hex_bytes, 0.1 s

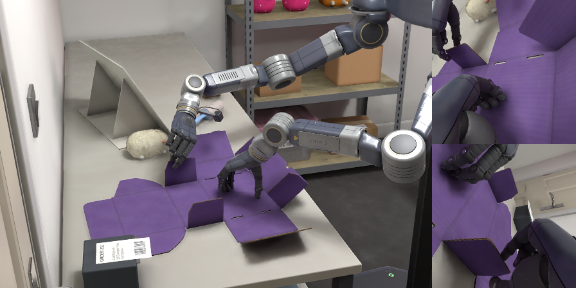R -138 725 1480, -49 82 -31, 31 -18 -93, 13, tips 15 27 124, 15 67 125, 7 43 74, -10 40 66, -21 39 59. L 53 775 1404, 0 100 0, 82 0 -58, 72, tips 14 -5 125, 21 -93 125, 4 -92 125, -12 -95 121, -28 -95 107. Base. Camera 792, -1 41 91, 100 3 0

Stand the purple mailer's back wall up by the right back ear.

7FE80881F800800800DCD8008008008008008008008008008008008008008008007FC7F37D380080080032A800800800800800800800800800800800800800800800800800800
